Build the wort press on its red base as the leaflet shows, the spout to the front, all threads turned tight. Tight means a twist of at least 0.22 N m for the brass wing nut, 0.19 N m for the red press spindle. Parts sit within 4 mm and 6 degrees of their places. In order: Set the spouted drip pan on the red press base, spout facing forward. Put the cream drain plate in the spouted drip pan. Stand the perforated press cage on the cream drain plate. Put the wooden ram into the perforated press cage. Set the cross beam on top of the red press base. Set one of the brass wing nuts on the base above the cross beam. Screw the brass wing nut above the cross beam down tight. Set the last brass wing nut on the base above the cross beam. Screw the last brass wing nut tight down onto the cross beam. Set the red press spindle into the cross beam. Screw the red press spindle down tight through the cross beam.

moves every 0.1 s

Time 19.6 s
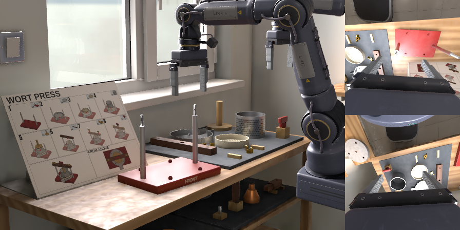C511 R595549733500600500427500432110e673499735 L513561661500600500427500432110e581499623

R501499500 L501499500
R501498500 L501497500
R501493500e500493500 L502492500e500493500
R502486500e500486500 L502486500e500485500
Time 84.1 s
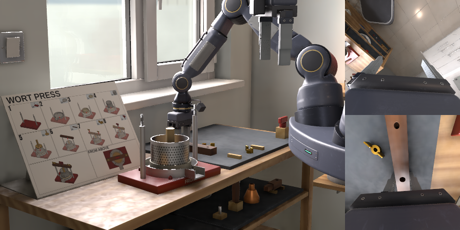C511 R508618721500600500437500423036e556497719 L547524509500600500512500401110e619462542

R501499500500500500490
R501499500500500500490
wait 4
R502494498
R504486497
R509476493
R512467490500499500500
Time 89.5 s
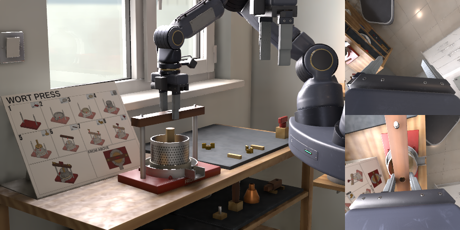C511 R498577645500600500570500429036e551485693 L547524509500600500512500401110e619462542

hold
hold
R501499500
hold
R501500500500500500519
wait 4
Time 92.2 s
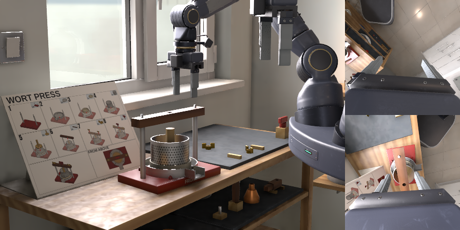C511 R511562658500600500565500424066e569473701 L548524509500600500512500401110e619462542

R540510536500506500500
R541514536500506499500
R540516535500506499500
R539518535500506500500
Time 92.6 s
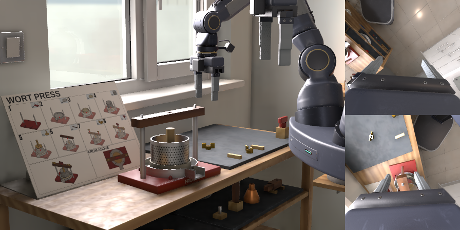C511 R528567672500600500558500419066e586467706 L548524509500600500512500401110e618462542

R539519535500506500500
R539520535500505500500
R538521534501505500500
R537523533501505499500
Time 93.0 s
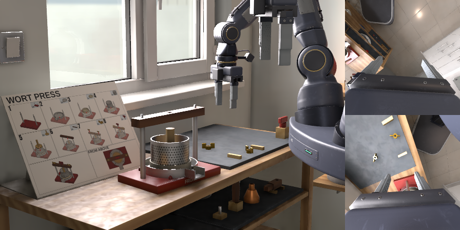C511 R545576687499600500551500414066e598464706 L548524509500600500512500401110e618462542

R536526532500505499500
R535529531500505500500
R532534528500505500500
R528538525500504500500
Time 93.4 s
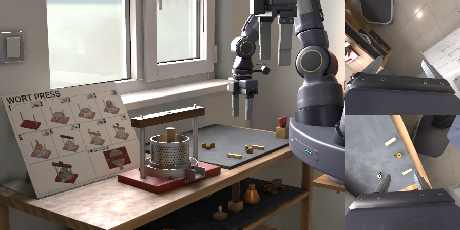C511 R559589700500600500544500410066e599464707 L548524509500600500512500401110e618462542

R521540519501503500500e471517522
R515539513501502500500
R508530506
R503518502500501500500
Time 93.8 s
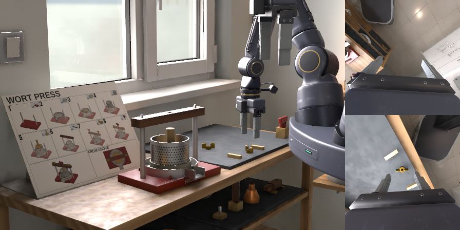C511 R566605706500600500542500409066e586472715 L547524509500600500512500401110e618462542

R502508500
R501501500
hold
hold
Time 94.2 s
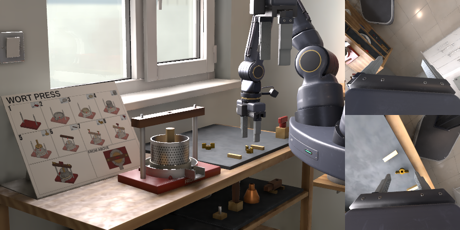C511 R566607706500600500541500409066e583473716 L547524509500600500512500401110e618462542

hold
hold
R500506501
R499512501
R499517501
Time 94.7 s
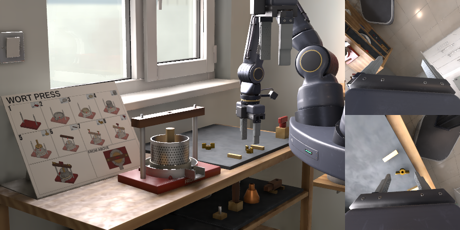C511 R566609706500600500541500409066e579475716 L548524509500600500512500401110e618462542

R500519500e470515497
R501517500e478516503
R501513500e489514509
R501507500e496508508
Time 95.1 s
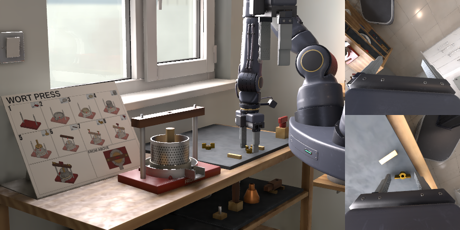C511 R565617706500600500541500409066e570481717 L547524509500600500512500401110e618462542

Re498503503
hold
R501499500500500501460
R501500500500500501460
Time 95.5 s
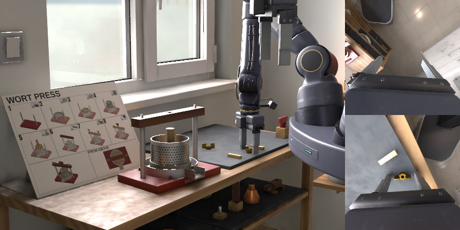C511 R565618706500600500541500409066e570482719 L547524509500600500512500401110e618462542

R501500501500500500460
R501499500500500500460
R500499500500500500460
R501500500500500500490
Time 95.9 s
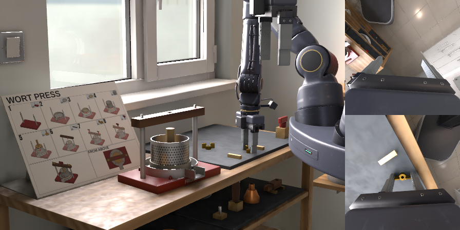C511 R565618706500600500541500409044e570482718 L547524509500600500512500401110e618462542

R501500500500500500490
R501499500500500500490
hold
hold
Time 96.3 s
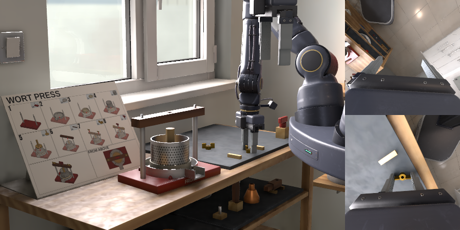C511 R565618706500600500541500409044e570482718 L547524509500600500512500401110e618462542

R501500500
hold
hold
hold
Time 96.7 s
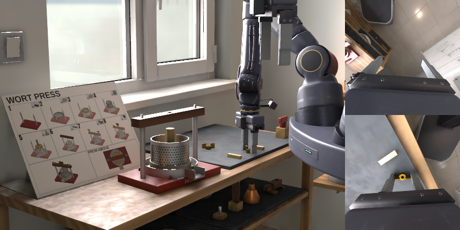C511 R565618706500600500541500409044e570482718 L547524509500600500512500401110e618462542

R501493500
R500487499
R496483496501498500500
R493482494500497500500
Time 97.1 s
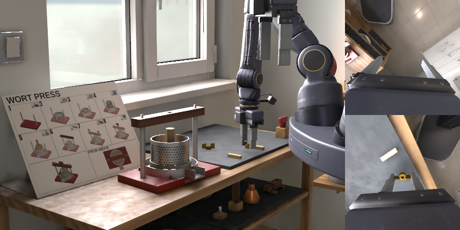C511 R564612705500600501542501409044e572477713 L547524509500600500512500401110e618462542

R493482493500497500500
R492481492500496500500
R484473486500494500500
R477464480500491500500
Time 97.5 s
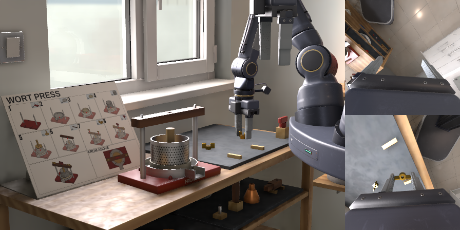C511 R558602700500600501549501413044e582472713 L547524509500600500512500401110e618462542

R474461476499490500500
R472461474499489500500
R471462474499489500500
R471462474500489500500
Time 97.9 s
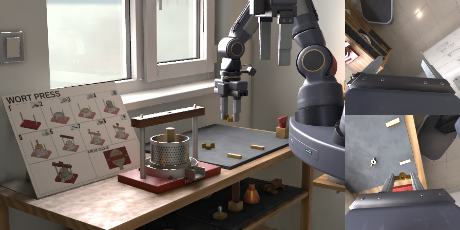C511 R546586689500600500563500422044e591467709 L547524509500600500512500401110e618462542

R471463474500489500500
R470463474500489500500
R471465474500489500500
R470465474500488500500
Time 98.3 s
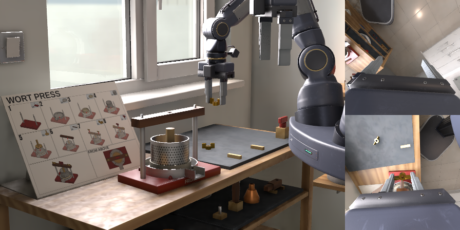C511 R532570678500600501575500434044e590466706 L547524509500600500512500401110e618462542

R469466473499488500500
R468470472499488500500
R472484475500489501500
R477498480500491501500
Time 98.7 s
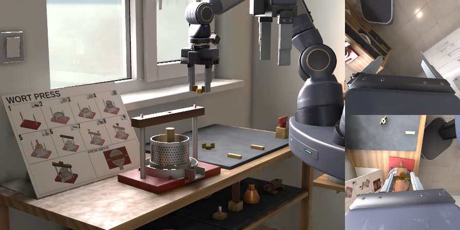C511 R519560667500600500585500448044e581468705 L547524509500600500512500401110e618462542

R487508489
R496511496500498500500
R501508500
hold
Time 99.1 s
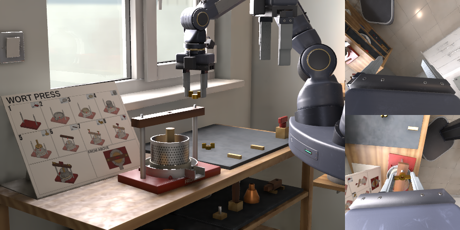C511 R517564665500600500587500450044e575471704 L548524509500600500512500401110e619462542

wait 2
R501500501
R500502501
R500504501
R501505500
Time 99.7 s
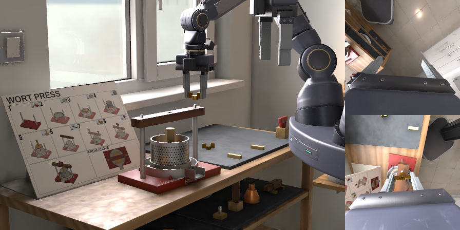C511 R517565665500600500587500450044e575471704 L547524509500600500512500401110e619462542

R501505500
R501505500
R501504501
R501504501
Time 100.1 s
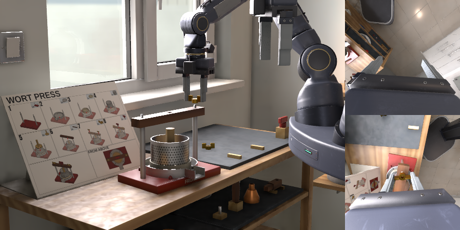C511 R517567665501600500587500450044e574472704 L547524509500600500512500401110e619462542

R500505501
R500505500
R501505500
R501498501
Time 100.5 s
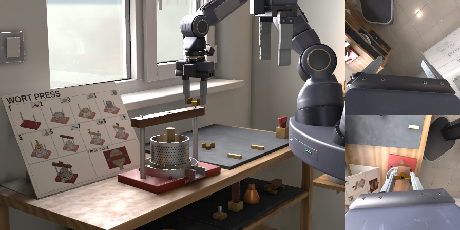C511 R517570665501600500587500450044e572472704 L548524509500600500512500401110e619462542

hold
hold
hold
hold
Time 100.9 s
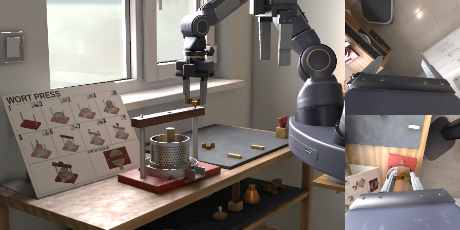C511 R517569665500600500587500450044e573472704 L548523509500600500512500401110e619462542

R501499500
hold
R500500501
R500500501
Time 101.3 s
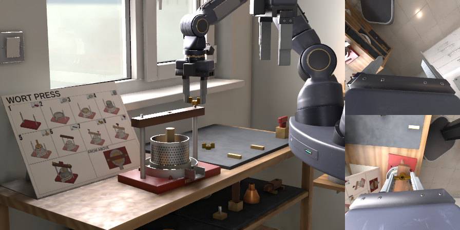C511 R517569665501600500587499450044e573472704 L548524509500600500512500401110e619462542

R500501500
hold
hold
R501500499
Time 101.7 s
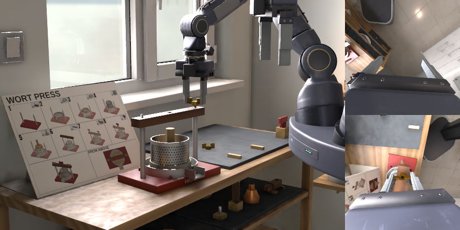C511 R517569665501600500587499450044e572472704 L547524509500600500512500401110e618462542

hold
R502500500
hold
R502499501
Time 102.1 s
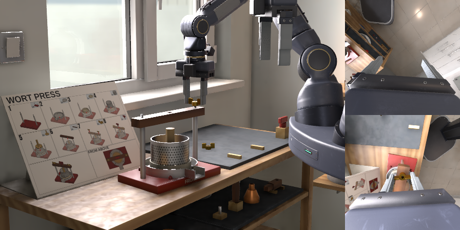C511 R517569665500600500587500450044e573472704 L547524509500600500512500401110e618462542

R501499501
R500499502
hold
R500500501
R500500500
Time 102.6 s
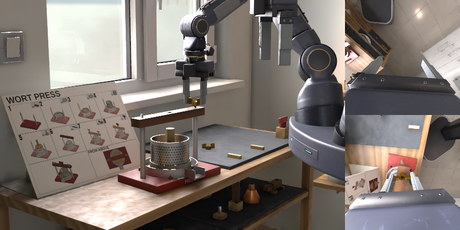C511 R517569665501600500587499450044e573472704 L548524509500600500512500401110e619462542

R501500500
hold
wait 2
R501500500
R501502500
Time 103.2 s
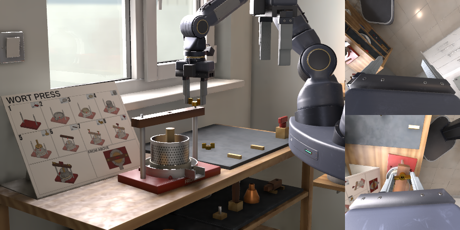C511 R517570665500600500587500450044e572472704 L547524509500600500512500401110e618462542

R501503500
R501503500
R501499500
hold
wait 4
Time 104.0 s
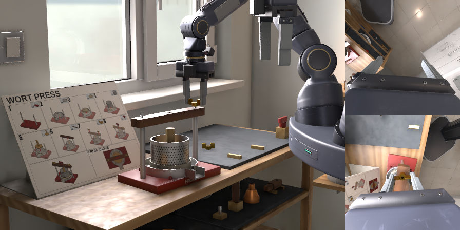C511 R517570665501600500587500450044e572472704 L547524509500600500512500401110e618462542

R501500501500523501500
R501500501500547501500
R501500500499556500500
R500500500500556500500
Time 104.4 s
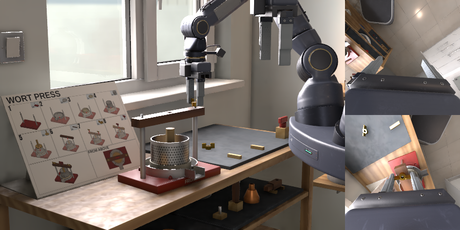C511 R517570665500600500539500408044e573470701 L548524509500600500512500401110e619462542

R500500500500556500500
R500500500500554501511
R500500500500533501500
hold
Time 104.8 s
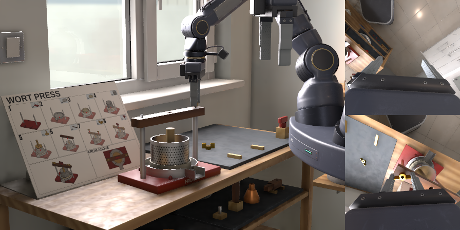C511 R517570665500600500479500402046e574469698 L548524509500600500512500401110e618462542

R500500501500502500500
hold
hold
R500498501
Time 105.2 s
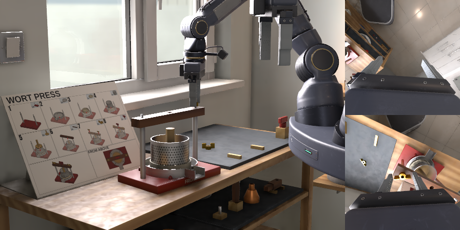C511 R517570665500600500479500402055e574469698 L547524509500600500512500401110e619462542

R494494502
R487490504
R488492511
R493497518
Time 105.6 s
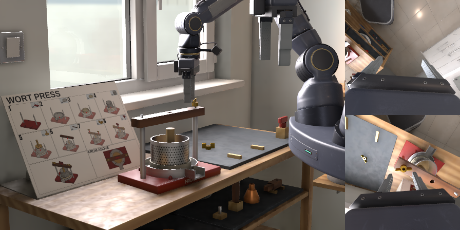C511 R512567668500600500479500402055e573469698 L547524509500600500512500401110e619462542

R499499521
R503499519
R507499516
R511499514
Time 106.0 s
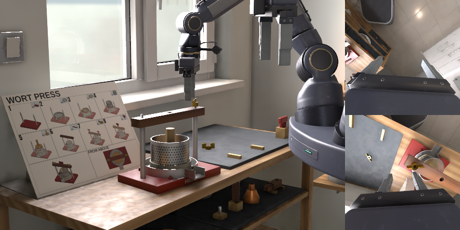C511 R514567675500600500479500402055e576469700 L547524509500600500512500401110e619462542

R517500510
R521500504
R521500497
R521500492
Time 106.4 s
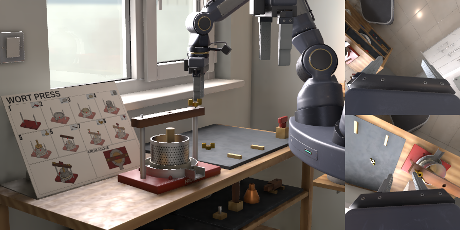C511 R521567676500600500479500402055e582466701 L547524509500600500512500401110e619462542

R516499487
R508499484
R499500484
R492500485
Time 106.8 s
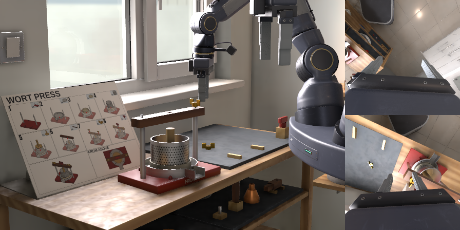C511 R524567671500600500479500402054e583466700 L548524509500600500512500401110e618462542

R485500490
R481500495e483508500
R480500502
R480499509
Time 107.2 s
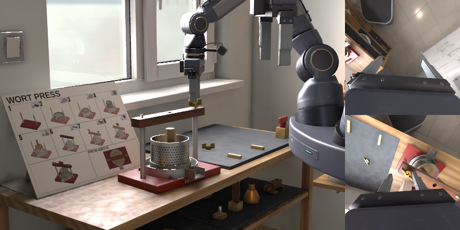C511 R516567669500600500479500402055e576469700 L547524509500600500512500401110e618462542

R486499515
R493500517
R502500517
R510500516
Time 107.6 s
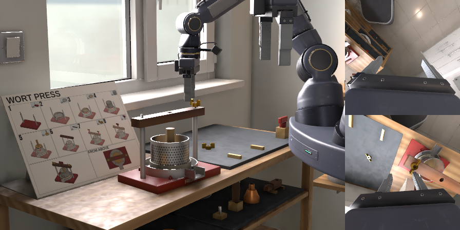C511 R513567675500600500479500402055e576469701 L548524509500600500512500401110e619462542

R517500511
R521500505
R522499498
R521499492
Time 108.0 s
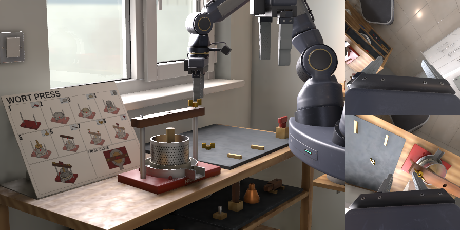C511 R521567676499600500479500402055e582467702 L547524509500600500512500401110e619462542

R516500487
R509500484
R500500483
R493500485
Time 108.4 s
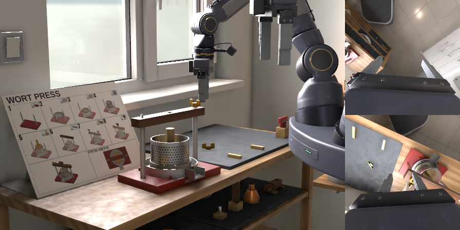C511 R523568670500600501479500402054e582466701 L547524509500600500512500401110e618462542

R485499489
R481499495
R479499502
R479500509
